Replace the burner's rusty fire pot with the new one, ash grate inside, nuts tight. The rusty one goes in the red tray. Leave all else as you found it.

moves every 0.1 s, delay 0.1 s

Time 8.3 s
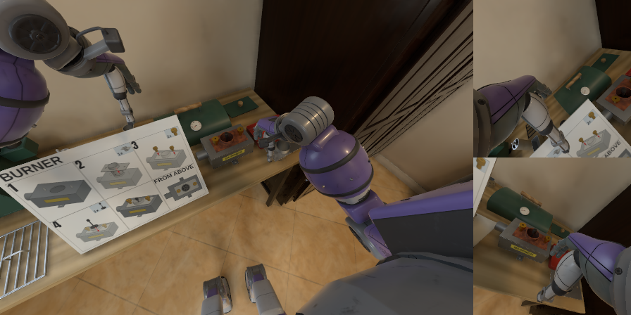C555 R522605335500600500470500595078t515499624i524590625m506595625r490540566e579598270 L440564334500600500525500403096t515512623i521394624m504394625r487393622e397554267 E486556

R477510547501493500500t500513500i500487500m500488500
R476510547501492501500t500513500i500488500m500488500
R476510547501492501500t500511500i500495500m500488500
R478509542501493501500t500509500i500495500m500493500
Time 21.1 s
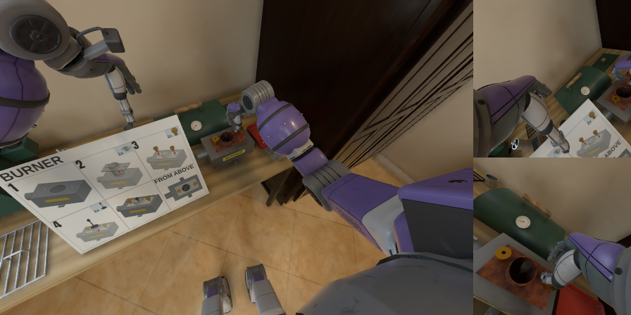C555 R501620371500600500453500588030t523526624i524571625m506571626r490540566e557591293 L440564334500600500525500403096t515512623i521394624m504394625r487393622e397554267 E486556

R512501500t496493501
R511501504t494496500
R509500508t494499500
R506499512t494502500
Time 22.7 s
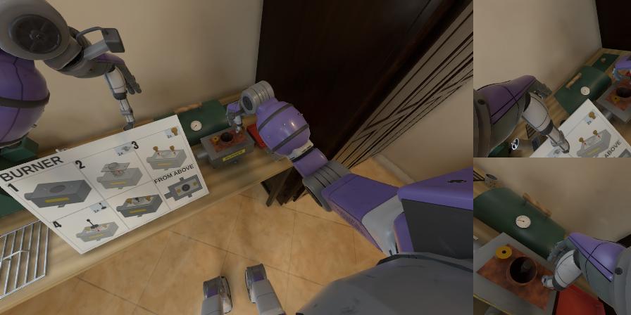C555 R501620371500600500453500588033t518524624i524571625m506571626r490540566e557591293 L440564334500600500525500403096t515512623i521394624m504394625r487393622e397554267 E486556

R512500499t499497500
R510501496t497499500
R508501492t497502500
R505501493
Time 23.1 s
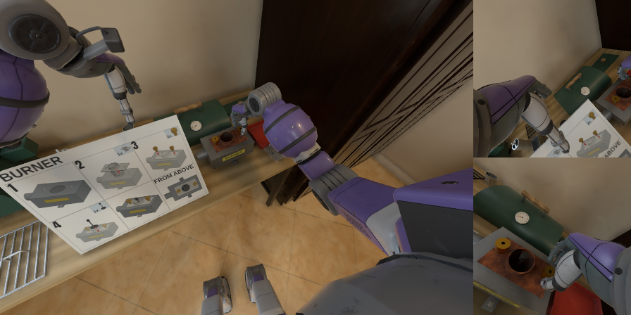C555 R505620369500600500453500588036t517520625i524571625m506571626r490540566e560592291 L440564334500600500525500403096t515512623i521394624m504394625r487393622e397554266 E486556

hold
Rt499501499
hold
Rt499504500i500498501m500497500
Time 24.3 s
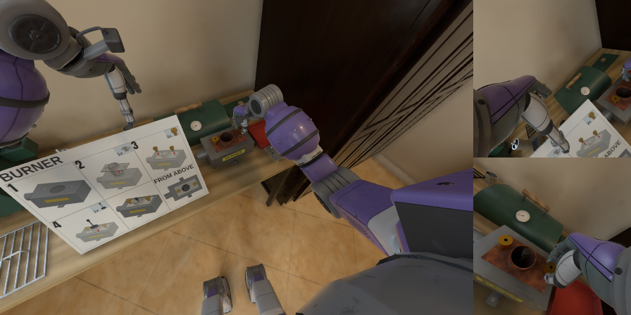C555 R506621368500600500454500589017t515532624i524565625m506563625r490540563e562593290 L440564334500600500525500403096t515512623i521394624m504394625r487393622e397554266 E486556

R500498500t500510497i499491498m500495498
R500497500r500500497
R500497500t500511497
Ri499492498r500501497
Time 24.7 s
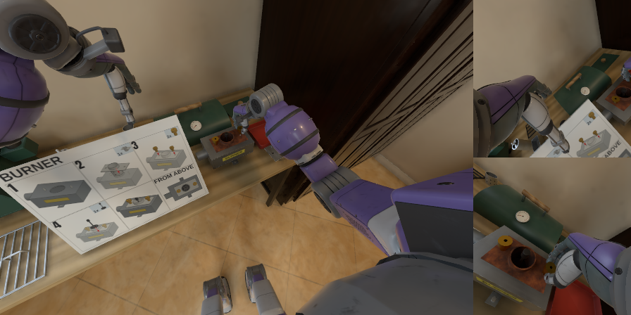C555 R506620368500600500454500589017t515531624i524565626m506563625r490540560e562593290 L440564334500600500525500403096t515512623i521394624m504394625r487393622e397554266 E486556

hold
hold
Rr500501498
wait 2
R501489498
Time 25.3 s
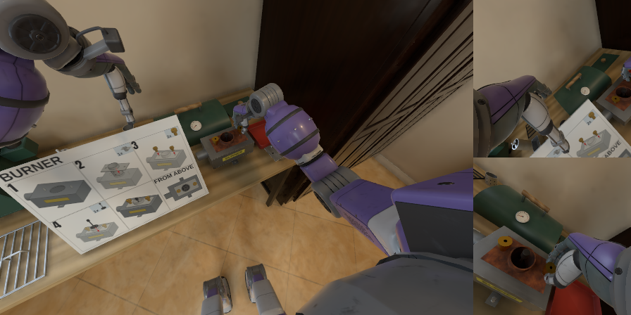C555 R506620368500600500454500589018t515531624i524564626m506563625r490542556e562593290 L440564334500600500525500403096t515512623i521394624m504394625r487393622e397554266 E486556

R502481493
R507486478t502513496r500501500
R513496462t502512497
R517502454t502514496i498491497
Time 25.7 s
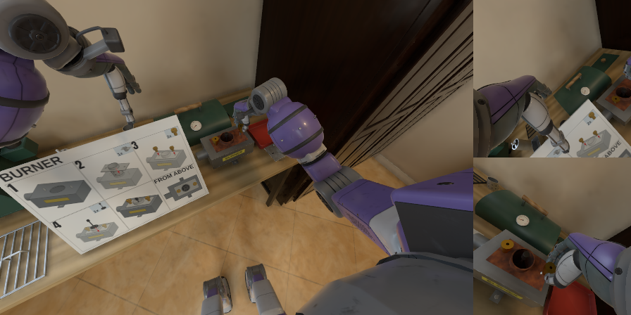C555 R507615364500600501454500589017t515531624i524564626m506563625r490542556e564593289 L440564334500600500525500403096t515512623i521394624m504394625r487393622e397554266 E486556

R517505451t502516495i498490497m499494498
R514514456t502518494i498489496m499493497
R512523461499499500500
R508533475
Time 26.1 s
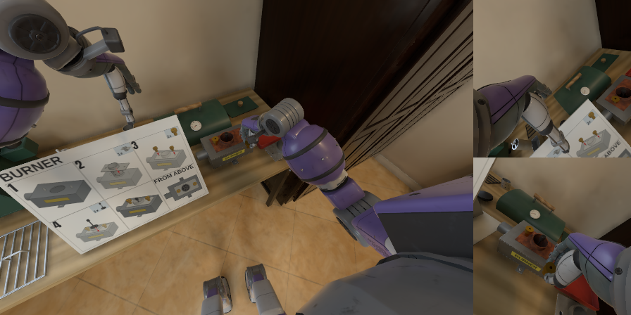C555 R514617345500600501454499589017t515531624i524564626m506562625r490543556e574598274 L440564334500600500525500403096t515512623i521394624m504394625r487393622e397554266 E486556

R504539489m500494498
R501540496t501514496i499491498m500496499
R501536499t501512496m500497499
R500525499t501514495i499491497m500495498
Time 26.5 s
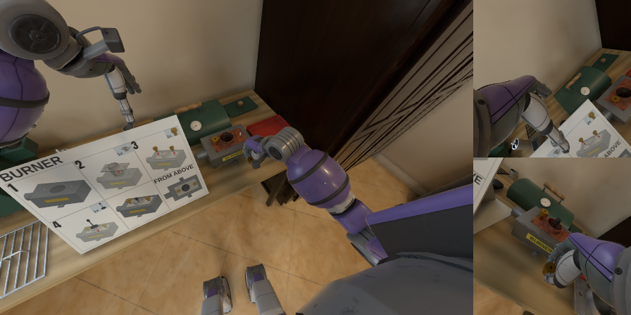C555 R516632338500600500453500588017t515531624i524564625m505562625r490543556e578600263 L440564334500600500525500403096t515512623i521394624m504394625r487393622e397554266 E486556

R500515500t502516495i498489497m500494498
Rt502517494i498489496
R500502500t501511497i498492498m500497499
hold
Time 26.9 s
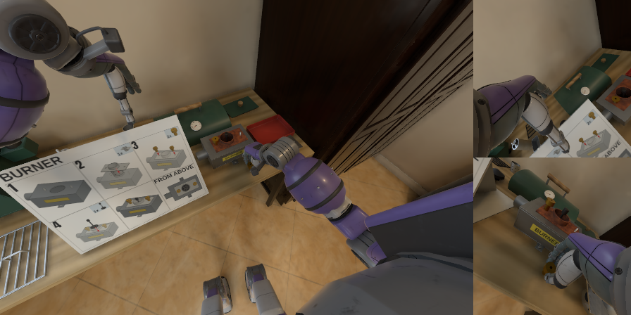C555 R516640338500600500453500588016t515532624i524564626m506562625r490543556e578601261 L440564334500600500525500403096t515512623i521394624m504394625r487393622e397554266 E486556

hold
Rt501506499i500496499m500498500
Rt500501500i501500500m500499500
R500500500500501500500t500499500i500501500m500501500
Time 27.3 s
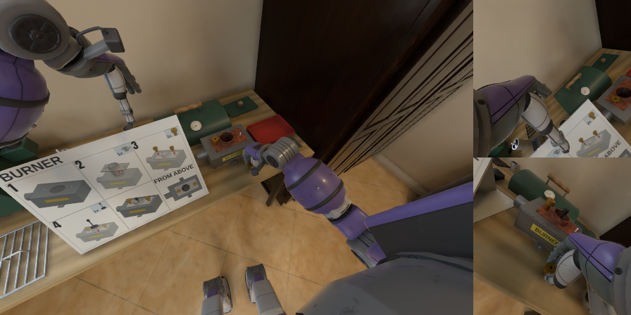C555 R516640338500600500453500588017t515531624i524565626m506563625r490543556e578601261 L440564334500600500525500403096t515512623i521394624m504394625r487393622e397554266 E486556

Rt500499500i500502500m500502500
Rt500498500i500502500m500502500
R500498500t500498500i500503500m500503500
R500487500t500494500i500505500m500506500r500498504
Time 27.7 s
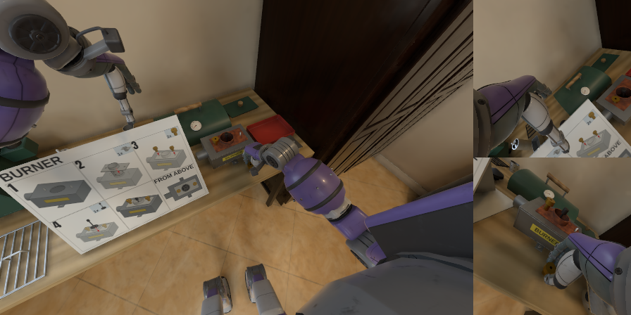C555 R516640338500600500454500589022t514529624i524567626m506565626r490543556e578601261 L440564334500600500525500403096t515512623i521394624m504394625r487393622e397554266 E486556

R500475500m500506500r500499505
R500465500t501496500r500499505
R500460500m501502500r500499505
R497457502r500499505
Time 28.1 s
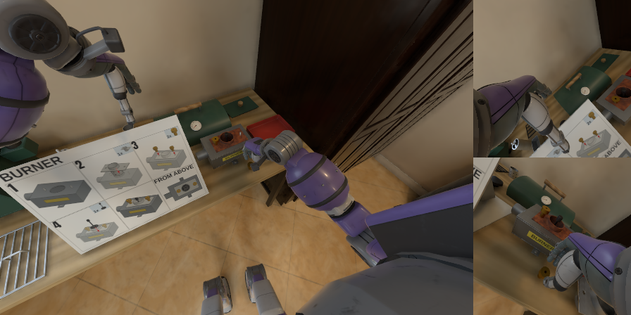C555 R516631337500600500454500589033t514523624i524572626m506571626r490542561e578600263 L440564334500600500525500403096t515512623i521394624m504394625r487393622e397554266 E486556

R491460505r500499504
R479468511
R467478516
R459489521500499500500
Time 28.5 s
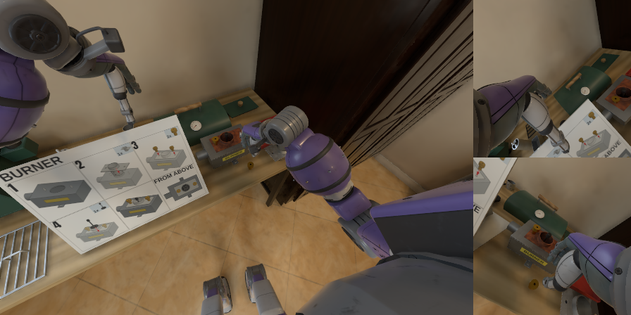C555 R512614340500600500454500589033t515523624i524572626m507571626r490540566e574599273 L440564334500600500525500403096t515512623i521394624m504394625r487393622e397554267 E486556

R455497523
R455501523500499500500
R456502522e465490523
R463502518e476488521
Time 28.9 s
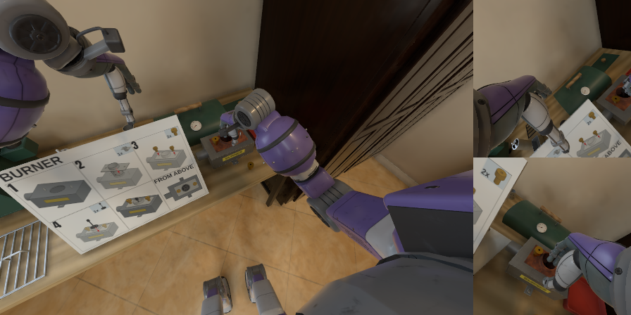C555 R494612349500600500453501588034t515523624i524572626m507571626r490540566e557597285 L440564334500600500525500403096t515512623i521394624m504394625r487393622e397554266 E486556

R473501514501499500500e487488518
R485501508e495493510
hold
R500501500500500501500
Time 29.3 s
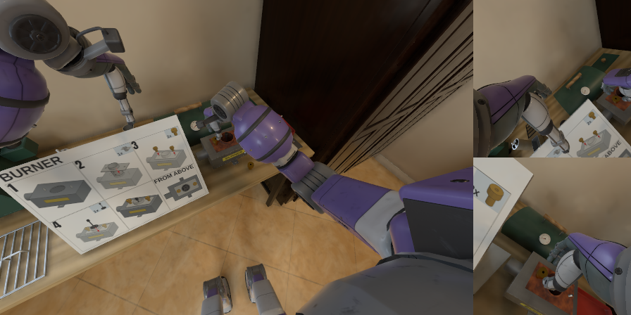C555 R482612355501600500452500588034t515523624i524572626m507571626r490540566e550592292 L440564334500600500525500403096t515512623i521394624m504394625r487393622e397554266 E486556

hold
hold
R500500500
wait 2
R500509500
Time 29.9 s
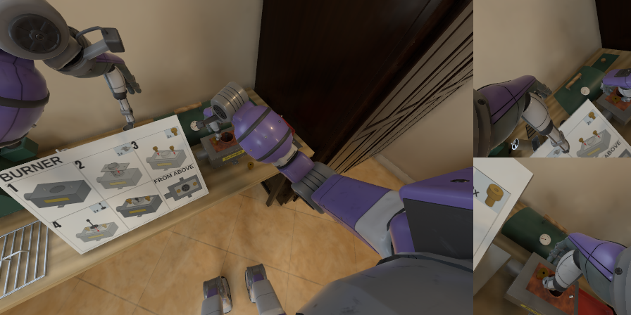C555 R482612355500600500452500588034t515523624i524572626m507571626r490540566e550592292 L440564334500600500525500403096t515512623i521394624m504394625r487393622e397554266 E486556

R500518500
R501521500
R500518501
R496511506
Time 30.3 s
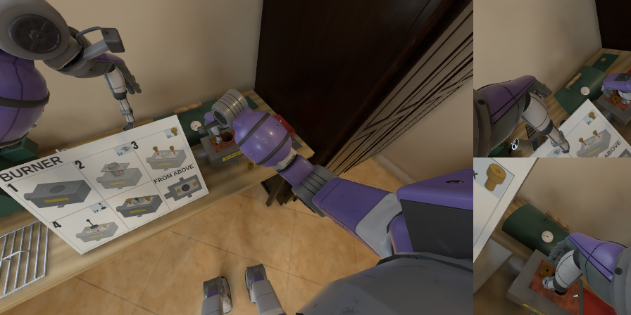C555 R482618355500600500452500588034t515523624i524572626m507571626r490540566e550593290 L440564334500600500525500403096t515512623i521394624m504394625r487393622e397554266 E486556

R494504511e497493509
R498500512e501492510
R503500510t500502500
R503500510
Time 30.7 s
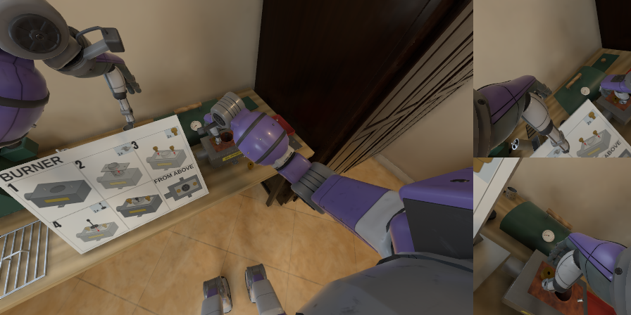C555 R481621358500600500452500588039t515518625i524572626m507571626r490540566e550592293 L440564334500600500525500403096t515512623i521394624m504394625r487393622e397554267 E486556

R501499511t500506500
R497499512t500508500
R492499510t501510499e496492509
R488499506t503510499e496492510
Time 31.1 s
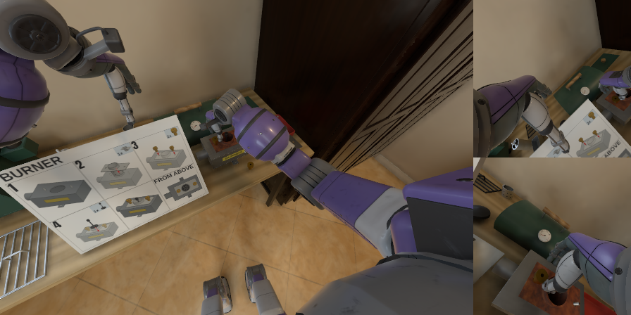C555 R481621362500600500452500588039t513517625i524572626m507571626r490540566e549590295 L440564334500600500525500403096t515512623i521394624m504394625r487393622e397554267 E486556

R486499501t506509499e496494507
R487499494e497497503
R489500489t508502500e500499501
R494501486t508497501
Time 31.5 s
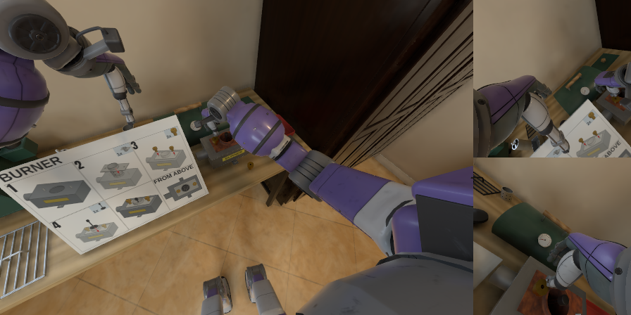C556 R477621363500600500452500588026t511530623i524572626m507571626r490540566e548587298 L440564334500600500525500403096t515512623i521394624m504394625r487393622e397554266 E486556

R500502486t507492502
R506502488t504489502
R510502492t500487502
R512502497t496485502
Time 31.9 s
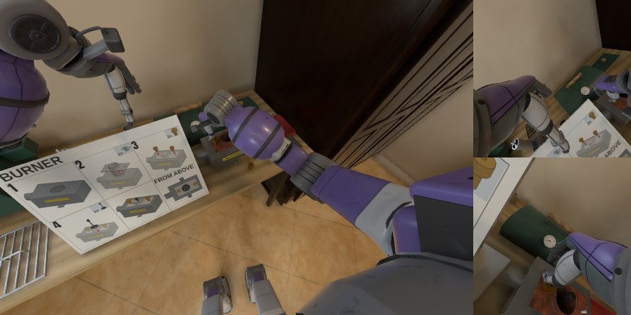C555 R476620359500600500452500587024t522533623i524572626m507571626r490540566e550589297 L440564334500600500525500403096t515512623i521394624m504394625r487393622e397554266 E486556

R513502500t493486502
R512501504t490490501
R510500508t490496500
R505500510t493501500
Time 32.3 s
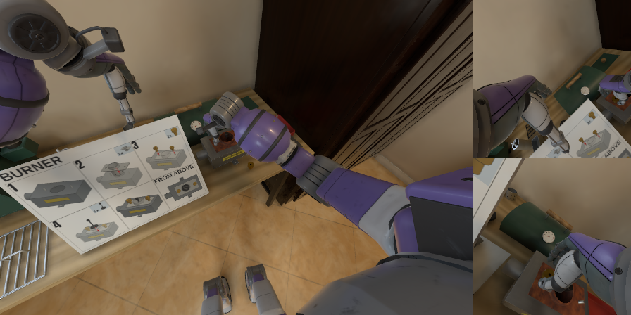C555 R480621358500600500452500588041t519516625i524572626m507571626r490540566e553589296 L440564334500600500525500403096t515512623i521394624m504394625r487393622e397554267 E486556

R501500510t496503500
R497500509t500506500
R493500508t502506500
R489500505t504508499
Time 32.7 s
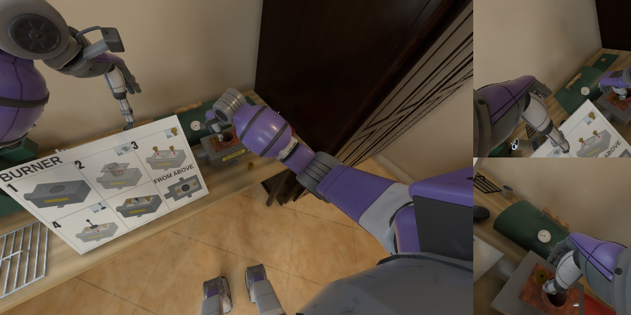C555 R481621362500600500452500588041t511516625i524572626m507571626r490540566e552588297 L440564334500600500525500403096t515512623i521394624m504394625r487393622e397554266 E486556

R487500501t506507499
R487499494t508507499
R488500489t510505500
R492501485t512500501
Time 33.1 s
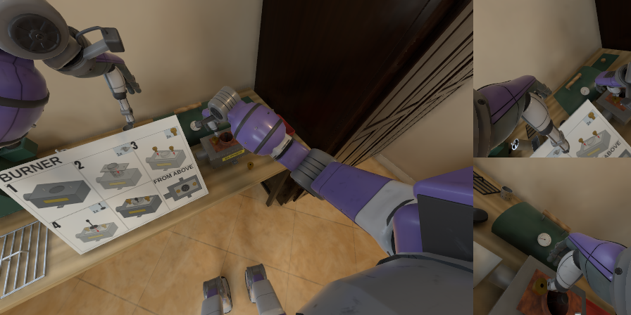C556 R478621364500600500452500588031t508526623i524572626m507571626r490540566e549587298 L440564334500600500525500403096t515512623i521394624m504394625r487393622e397554266 E486556

R499502484t511493502
R505503487t507488503
R510503492t502486503
R512502496t498486502
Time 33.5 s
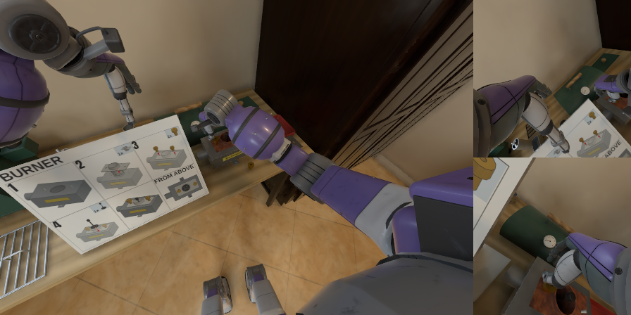C555 R476620359500600500452500587025t523531623i524572626m507571626r490540566e549589296 L440564334500600500525500403096t515512623i521394624m504394625r487393622e397554267 E486556

R512502500t494489501
R511501504t492493500
R509500507t491497500
R506500510t492502500
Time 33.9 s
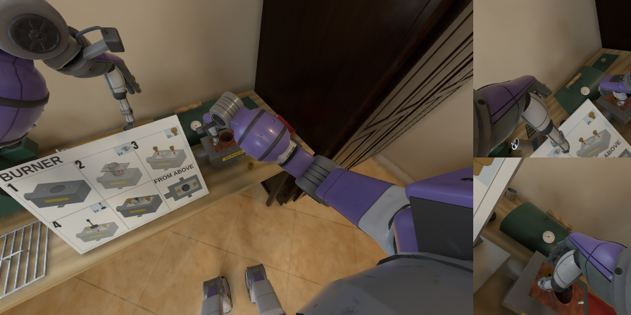C555 R480621358500600500452500588041t521516625i524572626m507571626r490540566e553589296 L440564334500600500525500403096t515512623i521394624m504394625r487393622e397554267 E486556

R502500511t494505500
R497500510t497506499
R492500508t499506499
R489500504t501506499
